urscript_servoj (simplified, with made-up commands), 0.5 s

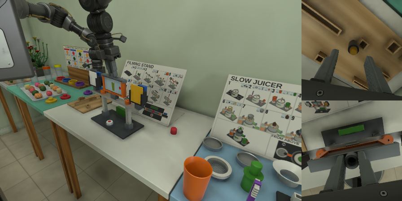R joints 108 -10 -107 107 -68 1 16, 430 55 270, 19 3 -98, 17 -98 0, 22. L joints 90 48 -124 92 -57 0 80, 503 410 102, 0 -1 -100, 81 59 -1, 46. Torso joints 847. Base. Camera 109 -587 448, 60 69 -41, 76 -64 2
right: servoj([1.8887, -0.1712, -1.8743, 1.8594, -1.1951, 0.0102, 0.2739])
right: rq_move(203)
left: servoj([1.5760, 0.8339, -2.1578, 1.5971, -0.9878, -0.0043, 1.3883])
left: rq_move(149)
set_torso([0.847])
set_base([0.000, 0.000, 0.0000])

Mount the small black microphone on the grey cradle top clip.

right: servoj([1.9031, -0.1683, -1.8616, 1.8596, -1.2014, 0.0272, 0.2731])
right: rq_move(169)
left: servoj([1.5519, 0.8268, -2.1586, 1.5738, -0.9695, -0.0078, 1.3759])
set_base([0.000, 0.000, 0.0002])
